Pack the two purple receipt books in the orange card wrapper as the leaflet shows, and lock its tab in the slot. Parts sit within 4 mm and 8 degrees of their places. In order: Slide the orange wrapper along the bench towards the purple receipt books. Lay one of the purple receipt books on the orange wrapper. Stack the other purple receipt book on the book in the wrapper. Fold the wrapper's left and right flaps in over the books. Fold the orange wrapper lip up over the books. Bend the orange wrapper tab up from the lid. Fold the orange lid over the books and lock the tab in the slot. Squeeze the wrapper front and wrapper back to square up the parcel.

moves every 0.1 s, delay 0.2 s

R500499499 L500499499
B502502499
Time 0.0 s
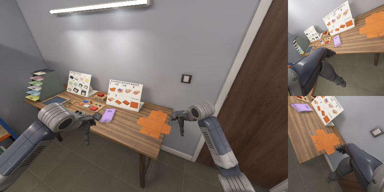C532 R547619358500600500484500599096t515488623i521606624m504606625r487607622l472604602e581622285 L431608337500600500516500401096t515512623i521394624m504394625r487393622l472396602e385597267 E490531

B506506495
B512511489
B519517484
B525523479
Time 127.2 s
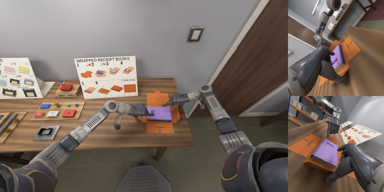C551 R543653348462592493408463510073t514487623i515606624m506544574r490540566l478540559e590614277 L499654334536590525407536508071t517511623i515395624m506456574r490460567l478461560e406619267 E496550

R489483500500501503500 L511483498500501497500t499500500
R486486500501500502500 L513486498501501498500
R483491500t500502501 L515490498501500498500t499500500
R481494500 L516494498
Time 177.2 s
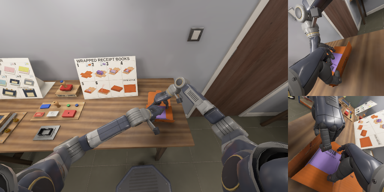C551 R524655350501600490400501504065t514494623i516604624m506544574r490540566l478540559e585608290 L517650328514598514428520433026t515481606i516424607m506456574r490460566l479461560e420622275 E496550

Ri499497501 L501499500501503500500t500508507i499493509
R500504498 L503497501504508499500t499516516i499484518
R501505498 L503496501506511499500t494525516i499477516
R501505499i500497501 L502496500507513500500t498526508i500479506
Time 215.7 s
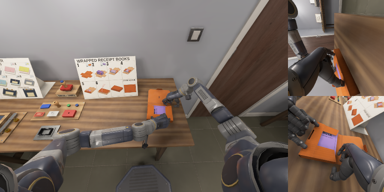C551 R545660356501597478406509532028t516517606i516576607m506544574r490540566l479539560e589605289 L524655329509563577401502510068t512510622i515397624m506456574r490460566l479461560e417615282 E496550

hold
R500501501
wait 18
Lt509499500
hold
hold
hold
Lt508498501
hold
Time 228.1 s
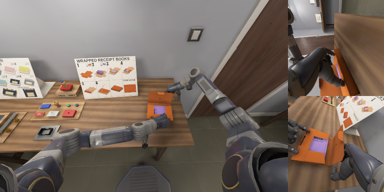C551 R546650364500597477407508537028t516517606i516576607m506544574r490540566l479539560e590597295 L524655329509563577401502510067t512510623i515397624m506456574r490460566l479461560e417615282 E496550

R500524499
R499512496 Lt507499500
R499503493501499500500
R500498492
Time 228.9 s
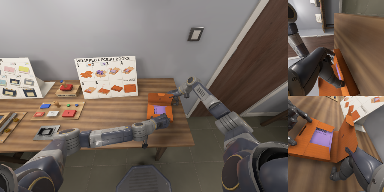C551 R546662362500598479407508536029t516517606i516578608m506544574r490540566l479539560e587603293 L524654329510563577401503510068t512510622i515398624m506456574r490460566l479461560e417615282 E496550

R498498484i500498500
R498502488i500497501
R500504493499498499500
R500501498499498500500i500498501
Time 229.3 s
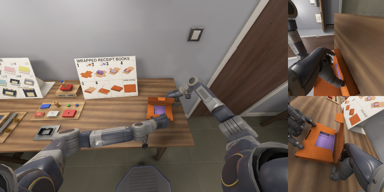C551 R545659357500598479407508535028t516517606i516577606m506544574r490540566l479539560e590604289 L524654329509563577401502510068t512510622i515397624m506456574r490460566l479461560e417615282 E496550

hold
R500500499500499500500
hold
R500500499i500499500
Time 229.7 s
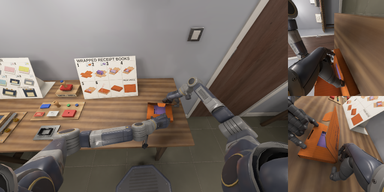C551 R545660356501597477406509533028t516517606i516576608m506544574r490540566l479539560e590604289 L524654329509563577401502510068t512510622i515397624m506456574r490460566l479461560e417615282 E496550

Lt508499500
hold
hold
Lt508498501
hold
Ri500500499
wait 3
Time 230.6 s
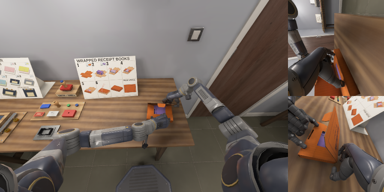C551 R545660356501597478406508533028t516517606i516577607m506544574r490540566l479539560e590604289 L524654329509563577401502510068t512510622i515398624m506456574r490460566l479461560e417615283 E496550

hold
hold
Ri500499500
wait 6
Ri500499501
hold
hold
hold
hold
Ri500499499
R500500499
R500500497
hold
R500500497
hold
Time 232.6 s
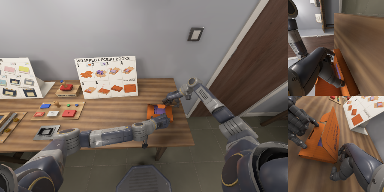C551 R545660356501597478406508533028t516517606i516576607m506544574r490540566l479539560e590605288 L524654329509563577401502510068t512510622i515398624m506456574r490460566l479461560e417615283 E496550

Ri500499500
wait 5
R499499499
R500492500 Li507511503
R500484501 Lt509499500
R499480498
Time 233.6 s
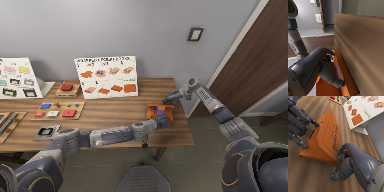C551 R545660356501597478406508533028t516517606i516577608m506544574r490540566l479539560e591605288 L524654329509563577401502510068t512510622i515398624m506456574r490460566l479461560e417615282 E496550

R499481491499499499500
R499484484499497499500e509496494
R498488478498496499500e509498491
R497494473498496499500e508503487 Lt508498501
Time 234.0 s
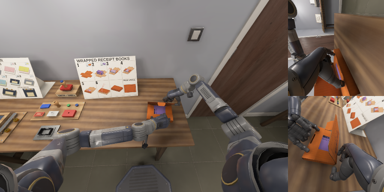C551 R545652354502597477406509532028t516517606i516576608m506544574r490540566l479539560e593603288 L524654329509563577401502510068t512510622i515397624m506456574r490460566l479461560e417615283 E496550

R496499469498495498500
R496502469498496498500i500501500 Li508511503
R497504472498497499500 L498509500
R498504478498497500500
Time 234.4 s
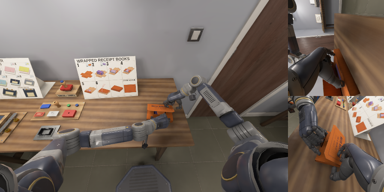C551 R544649343505597476404512526028t516517606i516576607m506544574r490540566l479539560e596605282 L524655329509563577401502510068t512510622i515398624m506456574r490460566l479461560e417615283 E496550

R498504484
R499502491
R500501497
hold
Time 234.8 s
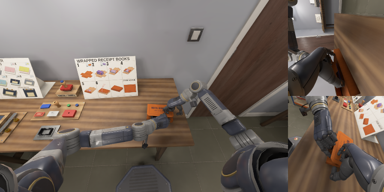C551 R543651333507596474403513522028t516517606i516577607m506544574r490540566l479539560e597608276 L524655329509563577401502510068t512510622i515397624m506456574r490460566l479461560e417615283 E496550

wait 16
L498509499
Lt508499500
hold
hold
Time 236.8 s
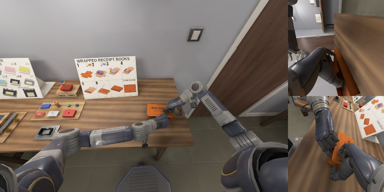C551 R543651332507596473403513522028t516517606i516577607m506544574r490540566l479539560e597609275 L524655329509563577401502510068t512510622i515397624m506456574r490460566l479461560e417615283 E496550

hold
Ri499500501 Lt508498501
hold
hold
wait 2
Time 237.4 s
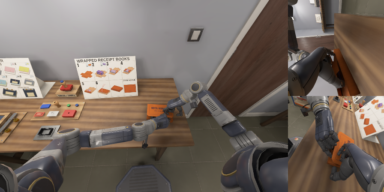C551 R543651332507596473403513522028t516517606i516577608m506544574r490540566l479539560e597609275 L524655329509563577401502510068t512510622i515398624m506456574r490460566l479461560e417615283 E496550

hold
hold
Ri500500499 L498509497
L498509495
L498509495
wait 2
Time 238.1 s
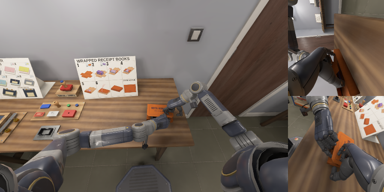C551 R543651332507596473403513522028t516517606i516576607m506544574r490540566l479539560e597609275 L524655328509563577401502510068t512510622i515398624m506456574r490460566l479461560e417615282 E496550

hold
Li508511503
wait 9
Ri499501501
hold
hold
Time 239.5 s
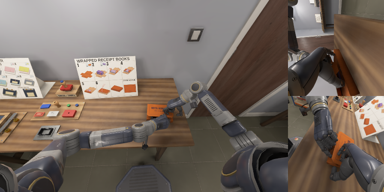C551 R543651332507596473403513522028t516517606i516576607m506544574r490540566l479539560e597609275 L524655328509563577401502510067t512510622i515397624m506456574r490460566l479461560e417616282 E496550

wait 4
Ri500499500
hold
Ri500499499
hold
hold
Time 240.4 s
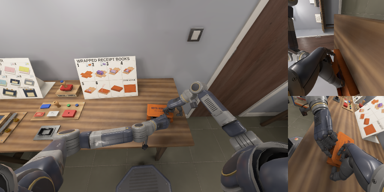C551 R543651332507596473403513522028t516517606i516576608m506544574r490540566l479539560e597609275 L524655328509563577401502510067t512510622i515397624m506456574r490460566l479461560e417616282 E496550

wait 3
Ri500501500
hold
Ri500501501
hold
hold
R500501499 L498509499
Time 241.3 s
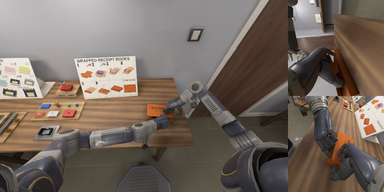C551 R543651332507596473403513522028t516517606i516577607m506544574r490540566l479539560e597609275 L524655328509563577401502510067t512510622i515398624m506456574r490460566l479461560e417616282 E496550

R499502499
R499503499
R500503499
R500503499 L498509499500499502500
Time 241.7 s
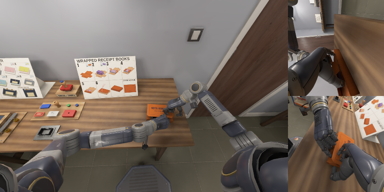C551 R543651332507596473403513522028t516517606i516577608m506544574r490540566l479539560e597609275 L524655328509563577401502510067t512510622i515397624m506456574r490460566l479461560e417616282 E496550

R500502499500500499500 L498510499503499502500
R500502499i499500500 L498510498505499502500
R499502499 L498510498507499502500
R499502499 L498510499506499502500
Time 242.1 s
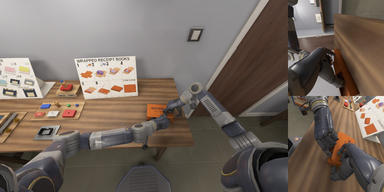C551 R543653332507596473403513522028t516517606i516577608m506544574r490540566l479539560e597609274 L524655328509561579401502510067t512510622i516398624m506456574r490460566l479461560e417617280 E496550

R500501500i500499499
L498509499500499503500
hold
hold
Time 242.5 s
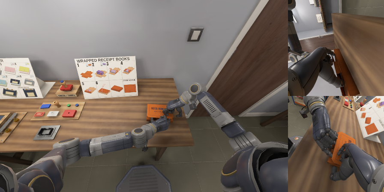C551 R543653332508596473403514522028t516517606i516577608m506544574r490540566l479539560e597609274 L524655328510554584401502510067t513510622i516398624m506456574r490460566l479461560e417621275 E496550

hold
hold
Ri499501501
Li507511503
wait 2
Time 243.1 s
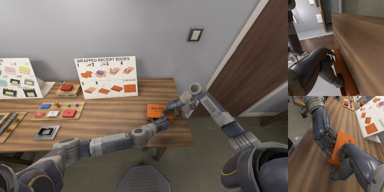C551 R543653332508596473403514522028t516517606i516576607m506544574r490540566l479539560e597609274 L524655328509554584401502510067t513509622i516398624m506456574r490460566l479461560e417621274 E496550

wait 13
Ri500500499
hold
hold
hold
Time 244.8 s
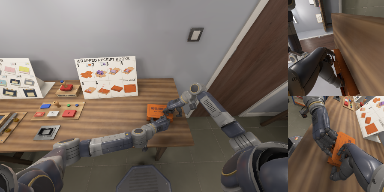C551 R543653332508596473403514522028t516517606i516577608m506544574r490540566l479539560e597609274 L524655328509554584401502510067t513509622i515398624m506456574r490460566l479461560e417621274 E496550

R500501499 L498508498500499502500e502501501
Ri499500501 L498507496501498502500
R499502499 L499507496501498502500
R499502499 L499507495501498502500
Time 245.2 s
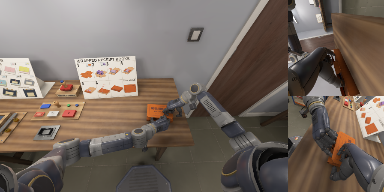C551 R543653332508596473403514522028t516517606i516577607m506544574r490540566l479539560e597609274 L524655328509553584401502510067t512509622i515397624m506456574r490460566l479461560e417621274 E496550

R499503499 Li507511503
R500503499 L498507496
R500503499
hold
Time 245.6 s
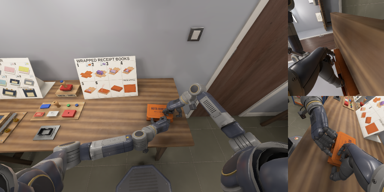C551 R543654332507596473403514522028t516517606i516576607m506544574r490540566l479539560e596610274 L524655327508551586400502508066t513509622i515398625m506456574r490460566l479461560e418623271 E496550

hold
hold
Ri499501502
hold
hold
Ri499502502
R500502499
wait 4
Ri499503501
hold
hold
R500502499i499503502
hold
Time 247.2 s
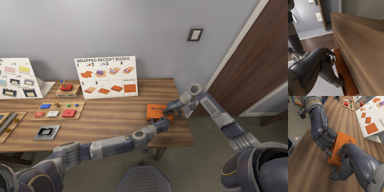C551 R543654332507596474403513522028t516517606i516576607m506544574r490540566l479539560e596610274 L524655327508550586400502508066t513508622i515398625m506456574r490460566l479461560e418623271 E496550

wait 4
Ri499503502
hold
hold
L498504497
L499501498
R500503499 L499500498
Re501497501 L498500498
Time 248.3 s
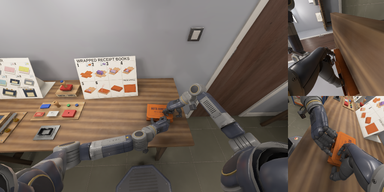C551 R543654332507596474403513522028t516517606i516577608m506544574r490540566l479539560e596610273 L524654327508551586400502508065t514508622i516399625m506456574r490460566l479461560e418623271 E496550

R499504498 L498500497t504500500i504509502
R499506498 L498500495
R500507499 L498498493499500501500t502500500
R500507499 L498496490497500501500t501500500i503505501
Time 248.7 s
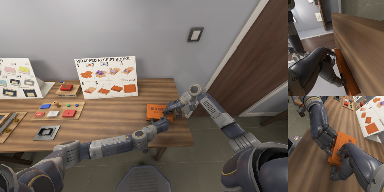C551 R543655331507596474403513522028t516517606i516576607m506544574r490540566l479539560e597610273 L524654326507551586400501508064t518508623i519402626m506456574r490460566l479461560e418622272 E496550

R500507499 L499495488496500501500t498502501
R500505499 L500493487497500501500t496503501i497493499
R500505499 L499493489497500501500t496503500i494488497
Ri499504502 L499495491497500500500i495488497
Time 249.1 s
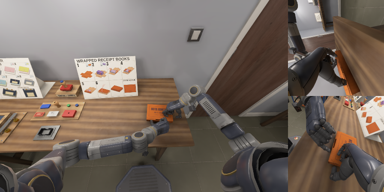C551 R543657331507596474403513522028t516517606i516576607m506544574r490540566l479539560e596610273 L523652322506555583400500507063t518510623i522408627m506456574r490460566l479461560e417622273 E496550

R501505499 L500497495498500500500i497493498
Ri499505502 L500499498499500500500
hold
hold
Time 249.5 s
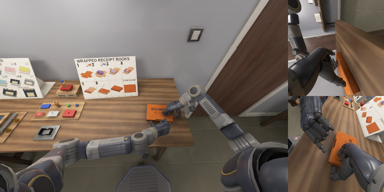C551 R543657331507596474403513522028t516517606i516576607m506544574r490540566l479539560e596611273 L523651319506558581400500507071t515512623i516395624m506456574r490460566l479461560e417621274 E496550

R500504499
hold
L499499501
hold
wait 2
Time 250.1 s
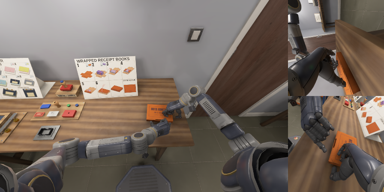C551 R543657331507596474403513522028t516517606i516576607m506544574r490540566l479539560e596611273 L523651319506558581400500507071t515512623i516396624m506456574r490460566l479461560e417621274 E496550

Ri498505503
hold
hold
hold
hold
hold
Ri498505503
hold
Ri498506504
hold
hold
hold
hold
hold
hold
hold
hold
Ri498507503
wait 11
Ri498507502
hold
hold
R500504500i498507503 L499496497
R500504501 L499491494
R500502501 L498489493
R500498501 L497488493499499500500
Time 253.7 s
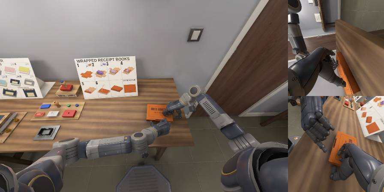C551 R543657332507596474403513522028t516517606i516577607m506544574r490540566l479539560e596611273 L523650319506558581400500507071t515512623i516396624m506456574r490460566l479461560e417621275 E496550

R500492501 L493487494497498500500
R501485500 L490487495495497500500
R505479500502502500500i500498499 L485486495494495500500
R510477499503505500500i501494498 L482485495492494500500
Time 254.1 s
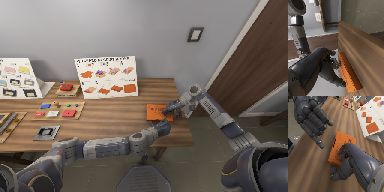C551 R543655332507596473403513522031t516517606i515582610m506544574r490540566l479539560e596610273 L521645316505560580400500506071t515512623i516396624m506456574r490460566l479461560e416620275 E496550

R516477499505507501500i501494498e512495488 L479484495490494500500
R522476501506509501500i501496498 L475484497489493500500
R527475502508511501500 L472484499488491499500
R529475502508512500500 L471485500487490499500
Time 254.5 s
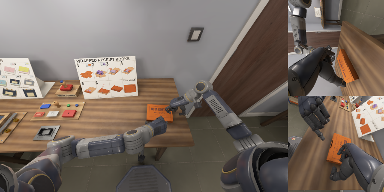C551 R547646332505597477405512528029t516517606i516578608m506544574r490540566l479539560e600608270 L514639314499569573400500498071t515512623i516396624m506456574r490460566l479461560e413618276 E496550

R520483500506508500500 L480490499491494500500
R507493499502503500500 L492496498496498500500
hold
hold
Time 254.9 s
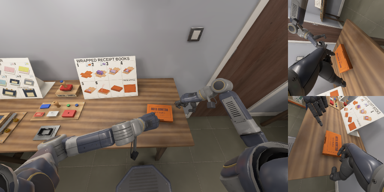C551 R558636333502599488410507543028t516517606i516576607m506544574r490540566l479539560e604607262 L503633314492580560401500487071t515512623i516396624m506456574r490460566l479461560e408615275 E496550

hold
hold
hold
R499499498 L499500498
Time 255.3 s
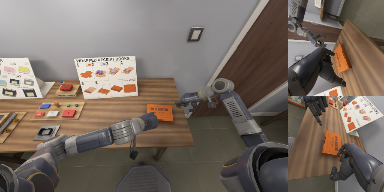C551 R558636333502599487410507544028t516517606i516576607m506544574r490540566l479539560e604607262 L502633313492581559401500486071t515512623i516396624m506456574r490460566l479461560e408615275 E496550

hold
R499500499
R499500499 L500499499
hold
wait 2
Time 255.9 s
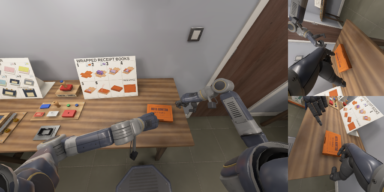C551 R558636333502599487410507544028t516517606i516576607m506544574r490540566l479539560e604607262 L502633313492580559401500486071t515512623i516396624m506456574r490460566l479461560e408615275 E496550

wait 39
R497500501500499500500 L501501499
R488502514499493502500 L509510500501503500500
R478504528498487504500 L518520502501507500500
R473508534498485505500 L522524504501508500500
R473512533497487504500e483486545 L521523504501507500500
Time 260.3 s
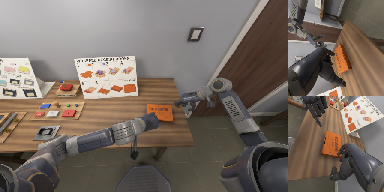C551 R556637336501599487408506540028t516517606i516576607m506544574r490540566l479539560e603606266 L504635314492580559401500488071t515512623i516396624m506456574r490460566l479461560e409616276 E496550

R475515528496489503500 L519520503502506499500
R476516525496490503500 L517518503502506499500
R477518522496492503500 L514517504501505500500
R478521521496494502500 L512515505500504500500
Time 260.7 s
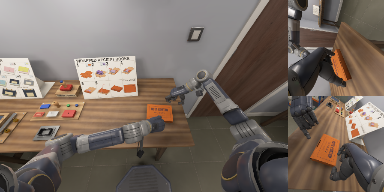C551 R545642349498598481402502520028t516517606i516576607m506544574r490540566l479539560e596601285 L514645315499579561400499498071t515512623i516396624m506456574r490460566l479461560e413617277 E496550

R479526519495495500500 L510514505500503499500
R480530516494496500500 L508513505500503499500
R485529509495498500500 L507511505
R491526502496500500500 L506509506500502500500
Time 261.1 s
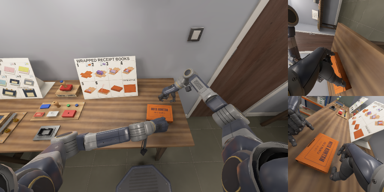C551 R536652359497596473400500510028t516517606i516576607m506544574r490540566l479539560e582597300 L520652318502579562400500505071t515512623i516396624m506456574r490460566l479461560e416617279 E496550

R496519497 L504507505
R498511495499500500500 L502503506
R499505492499500500500 L501501505
R499501491 L500500504
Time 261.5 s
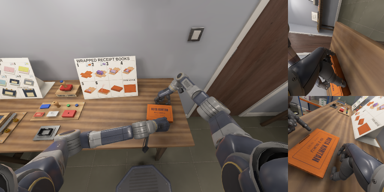C551 R531663361498594467400500508028t516517606i516576607m506544574r490540566l479539560e569596306 L523657321504579561400500508071t515512623i516396624m506456574r490460566l479461560e418616281 E496550

R500500493 L500500504
L500499504
R499499498 L500499504
L500500505e500495506
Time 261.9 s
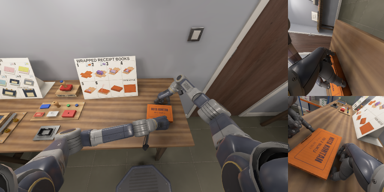C551 R531664359498594466400500508028t516517606i516576607m506544574r490540566l479539560e571598305 L523657323504579561400500508071t515512623i516396624m506456574r490460566l479461560e419616282 E496550

L499500505e500495506
Rt501500500 L499500504i499498499e500496505
L499500503
Rt502500500
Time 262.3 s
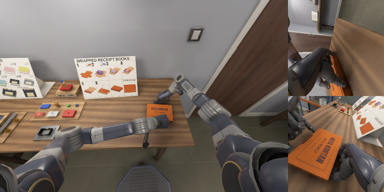C551 R531664359498594466400500508028t515517606i516577607m506544574r490540566l479539560e571598305 L523657325505579561400500508071t516513623i516396624m506456574r490460566l479461560e419614284 E496550

L499499502t498499500i498497499
hold
Rt503500500i500500501 Lt497499500
hold
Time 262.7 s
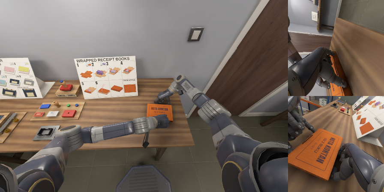C551 R531664359498594466400500508028t515517606i516577607m506544574r490540566l479539560e571598305 L523657325505579561400500508071t517513623i516396624m506456574r490460566l479461560e419614285 E496550

Lt496499500i497498499
Rt504500500
Lt496499499
Lt496498499i497499499
Lt496496500
Lt495494501
